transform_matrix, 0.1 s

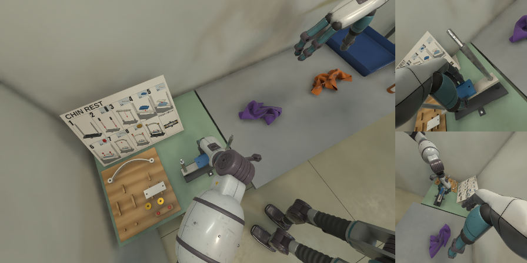R 514 -308 435, 0 0 -100, 59 81 0, 119, tips 21 -14 152, 30 130 154, 6 130 155. L 611 102 118, 4 13 -99, -94 35 1, 41, tips 22 -26 153, 33 -88 155, 9 -88 154. Base. Camera 501 276 837, 28 -29 -91, -75 -66 -2
right matrix: -0.808 0.590 -0.004 0.514 0.590 0.808 0.000 -0.308 0.003 -0.003 -1.000 0.435; gripper: 0.119; thumb: 0.021 -0.014 0.152; index: 0.030 0.130 0.154; middle: 0.006 0.130 0.155
left matrix: -0.352 -0.935 0.040 0.611 -0.926 0.354 0.134 0.102 -0.139 0.010 -0.990 0.118; gripper: 0.041; thumb: 0.022 -0.026 0.153; index: 0.033 -0.088 0.155; middle: 0.009 -0.088 0.154
base: 0.000 0.000 0.000

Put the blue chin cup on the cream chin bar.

right matrix: -0.808 0.590 -0.004 0.513 0.590 0.808 0.000 -0.308 0.003 -0.003 -1.000 0.435
left matrix: -0.351 -0.935 0.040 0.612 -0.926 0.354 0.133 0.102 -0.139 0.010 -0.990 0.114; gripper: 0.026; thumb: 0.023 -0.041 0.151; index: 0.033 -0.080 0.154; middle: 0.009 -0.081 0.152
